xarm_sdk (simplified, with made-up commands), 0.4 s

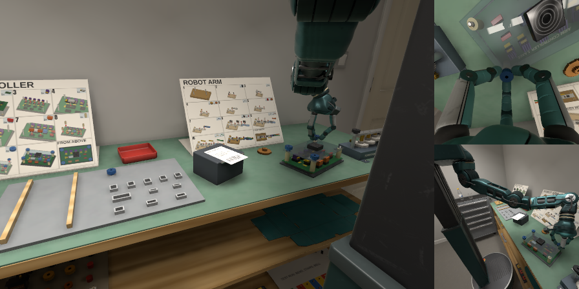R 431 -451 75, 0 0 -100, 76 65 0, 21, tips 0 -19 152, 16 10 152, -16 9 152. Base. Camera -170 290 365, 83 -43 -36, -45 -89 3
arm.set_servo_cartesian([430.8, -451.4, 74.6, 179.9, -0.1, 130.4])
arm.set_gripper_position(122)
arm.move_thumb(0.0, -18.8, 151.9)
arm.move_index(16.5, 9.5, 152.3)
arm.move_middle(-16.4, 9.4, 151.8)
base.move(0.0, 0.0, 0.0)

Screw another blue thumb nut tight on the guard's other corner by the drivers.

arm.set_servo_cartesian([432.8, -451.2, 74.4, 179.9, -0.1, 153.5])
arm.set_gripper_position(145)
arm.move_thumb(0.0, -20.3, 151.9)
arm.move_index(17.7, 10.6, 152.4)
arm.move_middle(-18.6, 10.6, 151.9)
